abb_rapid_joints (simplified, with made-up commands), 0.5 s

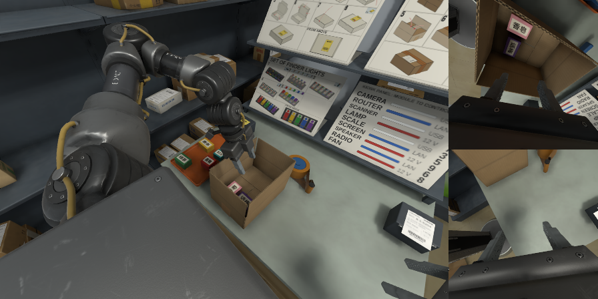R joints 97 46 -102 131 -50 -5 95, 432 -139 235, 12 52 -85, 98 -22 0, 79. L joints 113 64 -116 138 -59 -5 -95, 412 299 234, 23 -28 -93, 95 27 15, 62. Torso joints 819. Base. Head 49 46. Camera 102 60 696, 46 52 -72, 75 -66 0
T_ROB_R: MoveAbsJ [96.9,46.2,-101.9,131.2,-49.8,-4.7,95.5], v10, fine, tool0;
T_ROB_R: g_MoveTo 78.7;
T_ROB_L: MoveAbsJ [112.5,63.9,-116.4,137.7,-59.0,-5.2,-94.6], v10, fine, tool0;
T_ROB_L: g_MoveTo 61.9;
Set_torso [819.0];
Set_base [0.0,0.0,0.0];
Set_head [48.8,46.1];

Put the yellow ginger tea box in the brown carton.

T_ROB_R: MoveAbsJ [97.0,46.1,-101.9,131.3,-49.9,-4.8,95.6], v10, fine, tool0;
T_ROB_L: MoveAbsJ [117.4,66.1,-118.9,124.0,-70.6,-1.3,-51.9], v300, fine, tool0;
T_ROB_L: g_MoveTo 64.9;
Set_base [-0.1,0.0,0.0];
